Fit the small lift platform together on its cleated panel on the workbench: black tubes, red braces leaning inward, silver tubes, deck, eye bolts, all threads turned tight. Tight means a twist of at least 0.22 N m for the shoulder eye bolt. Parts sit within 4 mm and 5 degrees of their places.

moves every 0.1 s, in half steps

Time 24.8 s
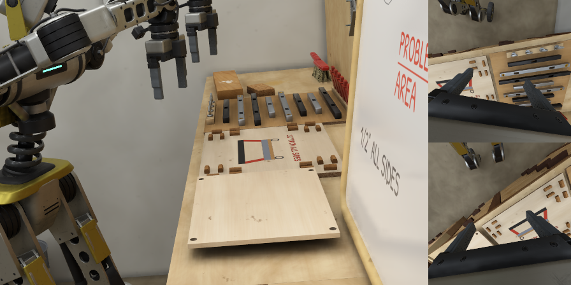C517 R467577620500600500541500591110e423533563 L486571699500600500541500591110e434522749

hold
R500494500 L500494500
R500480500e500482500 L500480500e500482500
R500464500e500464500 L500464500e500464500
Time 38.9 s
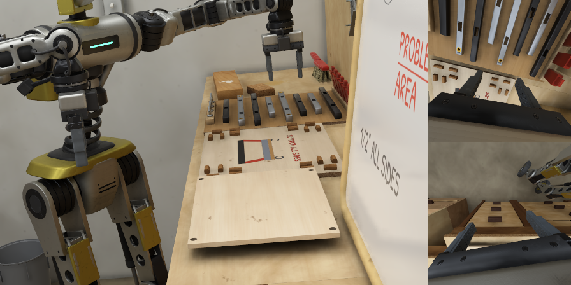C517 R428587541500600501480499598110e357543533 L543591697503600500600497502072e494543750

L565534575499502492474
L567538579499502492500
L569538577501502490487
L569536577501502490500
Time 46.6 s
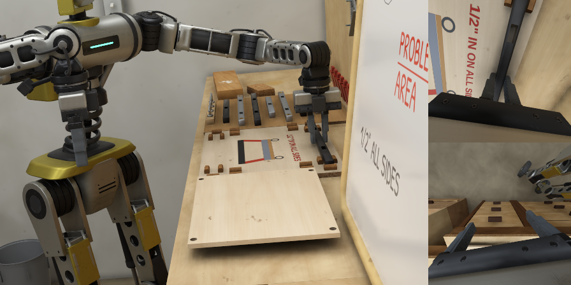C517 R428587541500600501480499598110e357543533 L554619630500600500600500498019e520566694

hold
hold
hold
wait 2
L500494500
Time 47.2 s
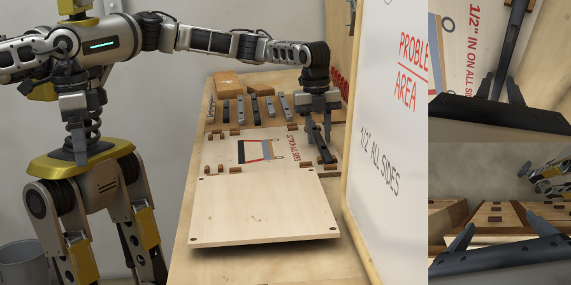C517 R428587541500600501480499598110e357543533 L554619630500600500600500498032e520566694

L500486502
L499474508
L494466517
L488466538
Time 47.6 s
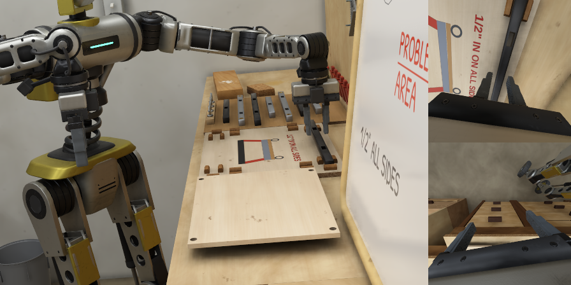C517 R428587541500600501480499598110e357543533 L553613633500600500600500498032e520564696

L481470561
L474482588
L466492605500500500503
L463498615
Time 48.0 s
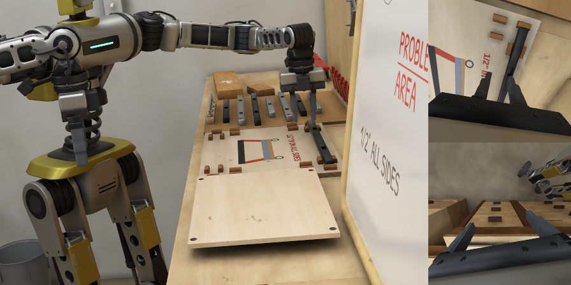C517 R428587541500600501480499598110e357543533 L547609653501600500600499498035e517562715

L461500617
L463500617500500502500
L463500617
L463500619
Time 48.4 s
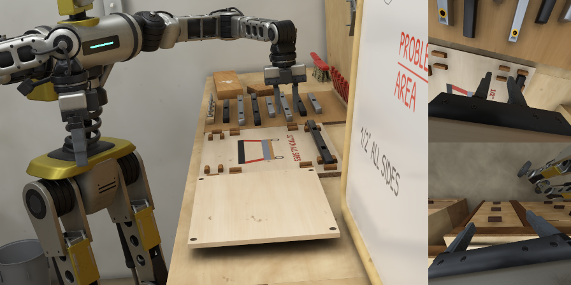C517 R428587541500600501480499598110e357543533 L539609679501600500600499498035e505553739

L463500619
L463500619e413432570
L461500617e406434559
L461500617
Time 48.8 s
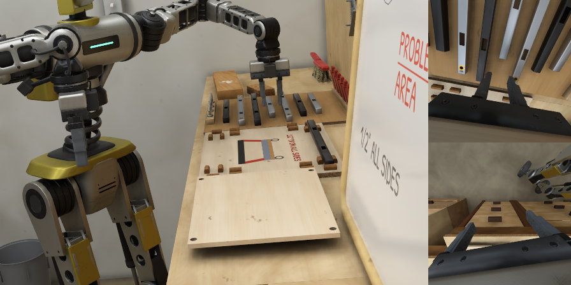C517 R428587541500600501480499598110e357543533 L530610704500600500600500498035e486538755

L463500619
L465500615
L466504609
L472508590
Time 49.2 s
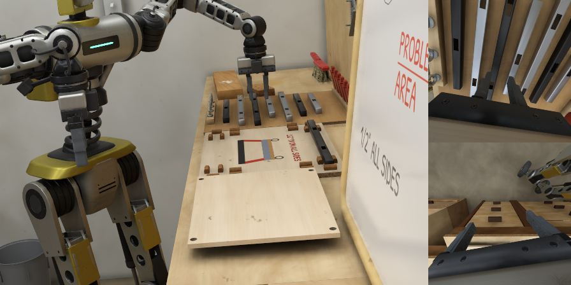C517 R428587541500600501480499598110e357543533 L523610728500600500600500498035e467527761

L478510569
L487512542
L494510521
hold
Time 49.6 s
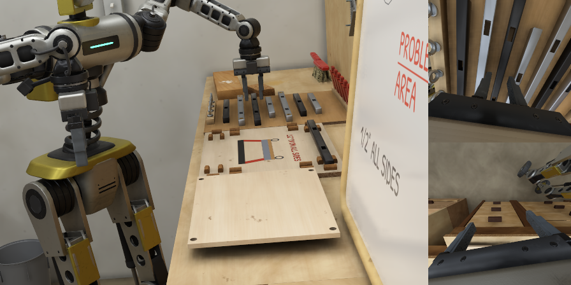C517 R428587541500600501480499598110e357543533 L520612736500600500600500498035e461524761

L500502502
hold
hold
L502510500
L502522500
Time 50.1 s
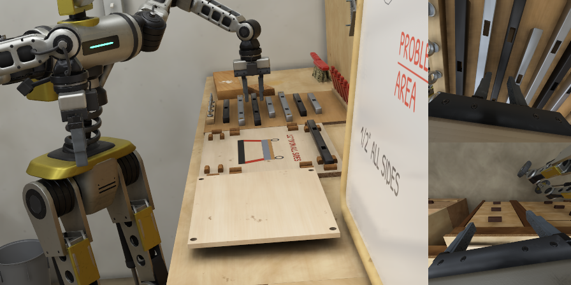C517 R428587541500600501480499598110e357543533 L520614736500600500600500498035e461525761

L502532500
L502536500
L500526500e512514501
L500514500
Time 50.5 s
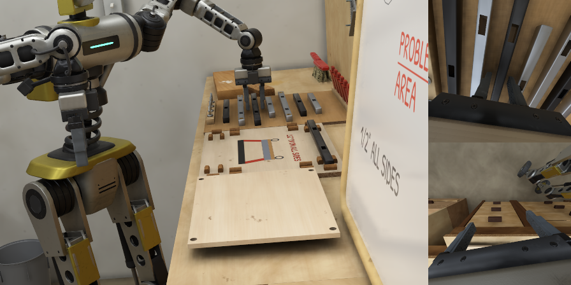C517 R428587541500600501480499598110e357543533 L520620736500600500600500498035e464527761

hold
L500502500
L500500500500500500465
L500500500
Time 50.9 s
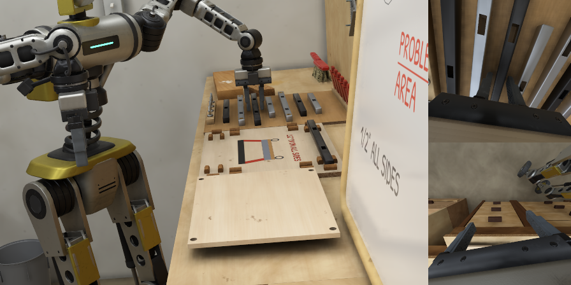C517 R428587541500600501480499598110e357543533 L520621736500600500600500498018e465527761

hold
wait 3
L500494500
L500486498
L497474490
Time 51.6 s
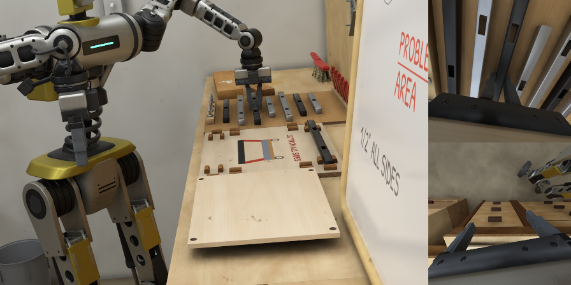C517 R428587541500600501480499598110e357543533 L520619736500600500600500498019e464527761

L493466477
L487464453
L482470428
L481482404
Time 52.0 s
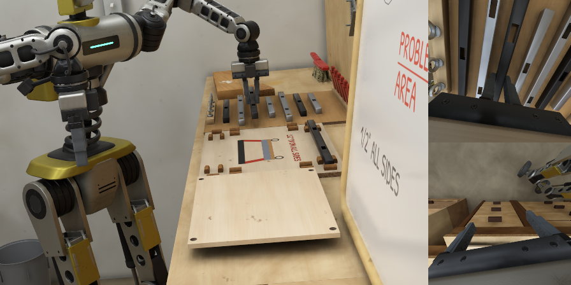C517 R428587541500600500480500598110e357543533 L518613726500600500600500498019e463525761

L483494387e553526492
L492500380e573540488
L500500377e590554478
L500498377
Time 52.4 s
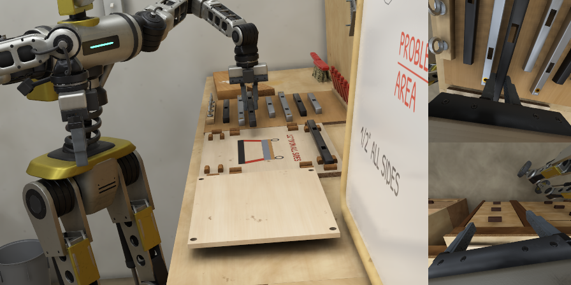C517 R428587541500600500480500598110e357543533 L516612701500600501600500498019e479533758

L500498377
L490500378
L480500379
L468498381
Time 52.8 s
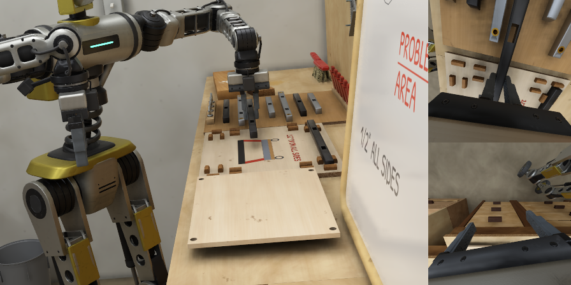C517 R428587541500600500480500598110e357543533 L514612675500600501600500498019e500549745

L459498384
L447498387
L437498392
L430500401
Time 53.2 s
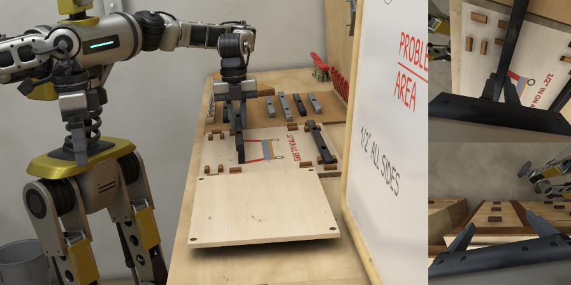C517 R428587541500600500480500598110e357543533 L503612650500600500600500498019e514564721

L431502409e529538382
L443506424e517528399
L455510443e505524423
L472510465e501516456
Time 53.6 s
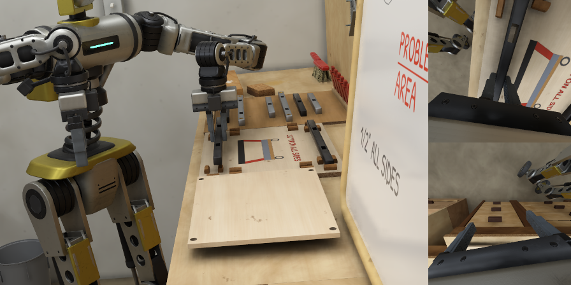C517 R428587541500600501480499598110e357543533 L491614634500600500600500498019e518571699

L486510485
L497504494
hold
L500498500
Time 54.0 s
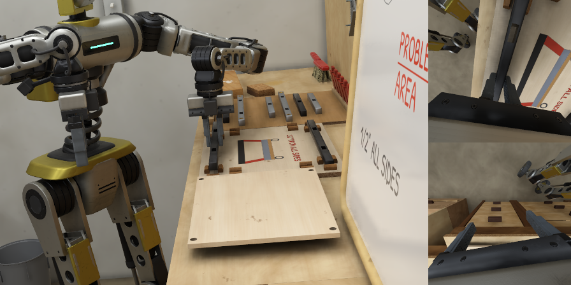C517 R428587541500600501480499598110e357543533 L489615632500600500600500498019e518572697

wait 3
L498500500
L498502502
L498504502
L498506502
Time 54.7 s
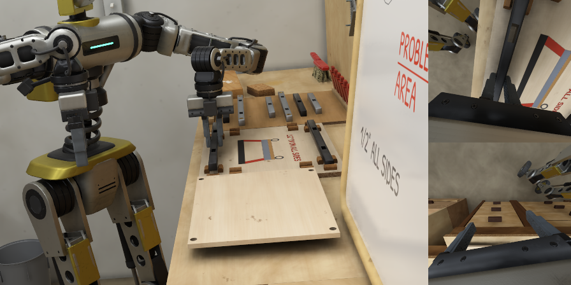C517 R428587541500600501480499598110e357543533 L489616632500600500600500498019e518573697

L498508500
L498512500
L500514500
L500512500
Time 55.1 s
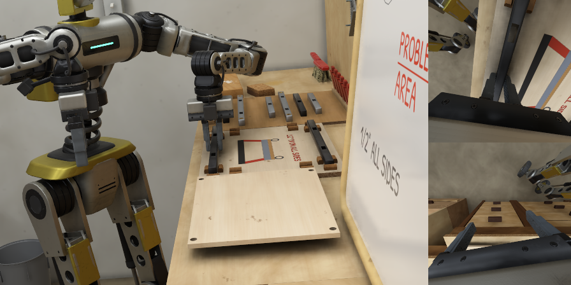C517 R428587541500600501480499598110e357543533 L488619632500600500600500498019e517574697

L500508500
hold
L500500500
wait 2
L500502500500500500513
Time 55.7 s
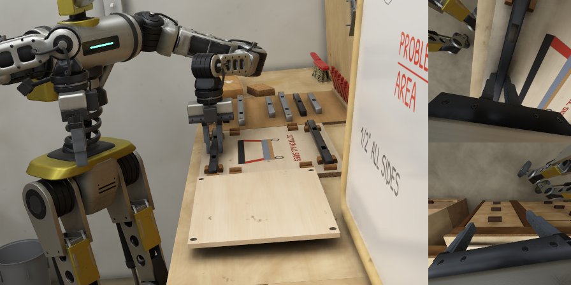C517 R428587541500600501480499598110e357543533 L488620632500600500600500498019e517574698

hold
hold
hold
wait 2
L500494500
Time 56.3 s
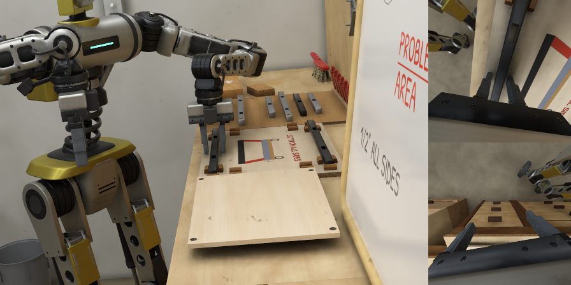C517 R428587541500600501480499598110e357544533 L488620632500600500600500498032e517575698

L500486502
L505474506
L512466513
L525464529
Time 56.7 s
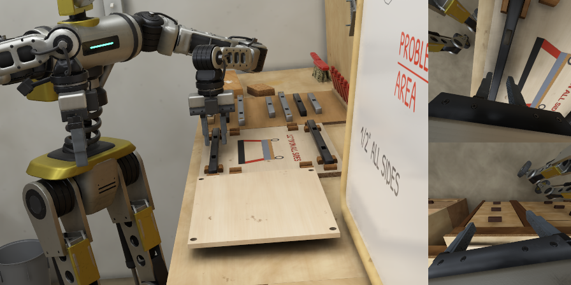C517 R428587541500600501480499598110e357543533 L490614634500600500600500498032e518572699

L540468550
L555480572
L564492587
L567498597
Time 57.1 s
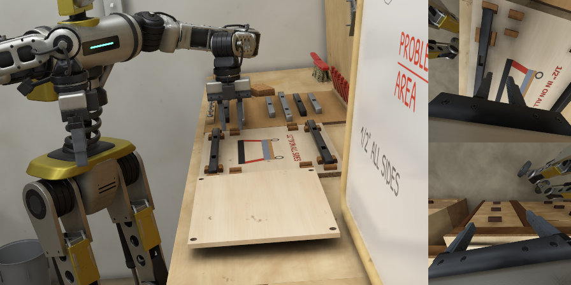C517 R428587541500600501480499598110e357544533 L503610651500600500600500498032e515565718

L564498603502500500503
L560498606
L558500606500500500500
L561500608
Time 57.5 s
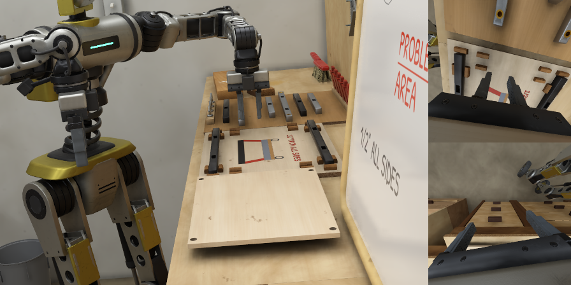C517 R428587541500600501480499598110e357544533 L516610673500600500600500498035e503552742

L563498608
L564498605
L564500603
L566500603e462474522
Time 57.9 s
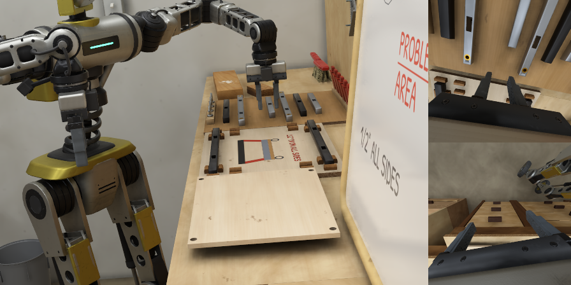C517 R428587541500600501480499598110e357544533 L530610696500600500600500498035e490540753

L566498603
L566498603
R500500500 L564500603
L564500599
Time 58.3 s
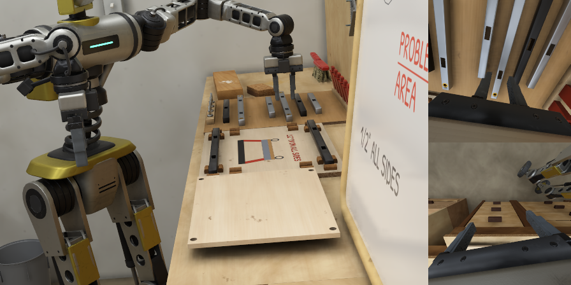C517 R428587541500600501480499598110e357543533 L544610719500600500600500498035e485537756

L561504596
L549508579
L537510558
L524510533
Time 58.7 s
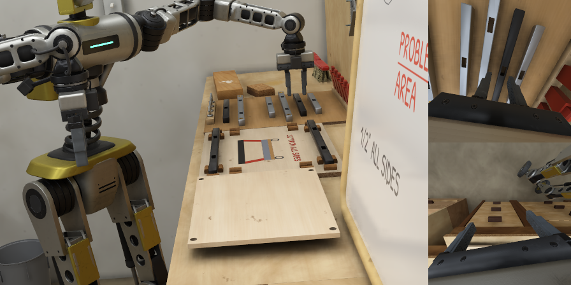C517 R428587541500600501480499598110e357543533 L554611735500600500600500498035e487538755

L512510517
hold
L500502500
hold
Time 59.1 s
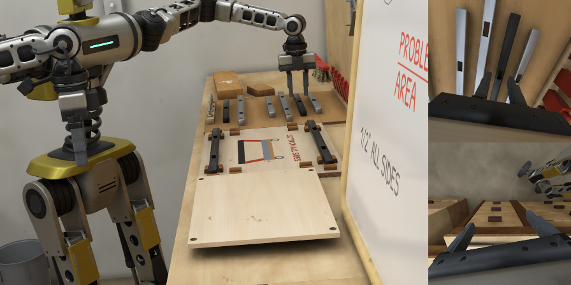C517 R428587541500600501480499598110e357543533 L555612736500600500600500498035e488539754

hold
L500508500
L500516500
L502524498
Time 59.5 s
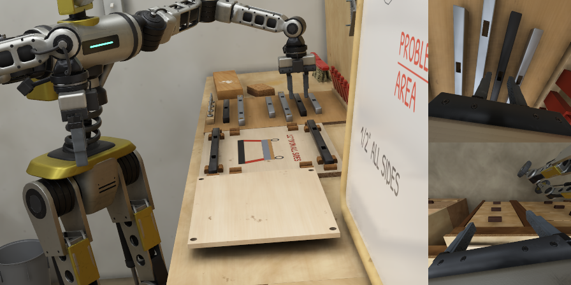C517 R428587541500600501480499598110e357543533 L555615736500600500600500498035e488539754

L502528498
L500528500
L500522500
L500514500
